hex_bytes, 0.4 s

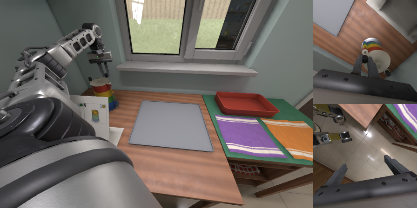R 375 245 -49, 0 100 1, 71 0 71, 110. L -298 261 586, 0 100 0, -96 0 -28, 16. Base. Head 45 40. Camera 1320, 0 64 77, 100 0 0

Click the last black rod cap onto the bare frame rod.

800800800800800800000802813931800800800FFF800800800800800
